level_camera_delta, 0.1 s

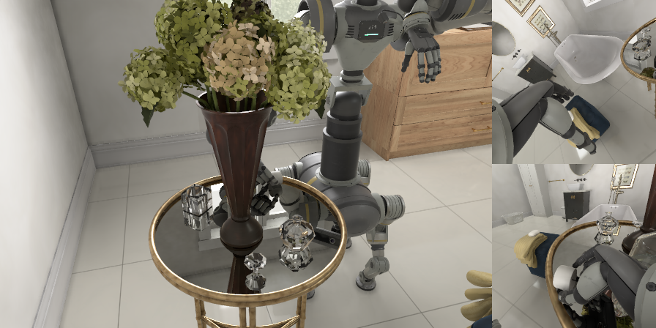R 63 562 928, 63 74 24, 35 0 -94, 32, tips 13 9 105, 13 70 106, 6 37 62, -8 34 55, -18 33 50. L 439 275 973, 0 100 0, -15 0 99, 81, tips 13 10 103, 18 -89 104, 3 -90 105, -11 -90 102, -24 -88 86. Camera 1437, -1 48 87, 100 2 0

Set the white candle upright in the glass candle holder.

R500501500500500500502t500498500i500502500m500500500r500500500l501500500 L500500500
